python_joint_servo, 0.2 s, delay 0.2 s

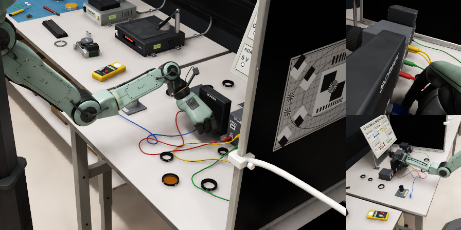R joints 46 33 70 -39 -84 98, 463 -588 20, 24 -29 -93, -76 -65 1, 7, tips 24 37 128, 24 72 131, 8 53 76, -14 52 68. Torso joints 715. Base. Camera -1091 -648 1098, 83 10 -55, 15 -99 5
arm.servo_j([0.808, 0.569, 1.220, -0.676, -1.468, 1.708])
arm.gripper.move(0.007)
arm.move_thumb(0.024, 0.037, 0.128)
arm.move_index(0.024, 0.072, 0.131)
arm.move_middle(0.008, 0.053, 0.076)
arm.move_ring(-0.014, 0.052, 0.068)
torso.move(0.715)
base.move(0.000, 0.000, 0.000)

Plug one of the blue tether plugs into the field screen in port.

arm.servo_j([0.808, 0.579, 1.201, -0.677, -1.460, 1.714])
arm.gripper.move(0.000)
arm.move_thumb(0.023, 0.042, 0.126)
arm.move_index(0.025, 0.066, 0.128)
arm.move_ring(-0.014, 0.052, 0.067)
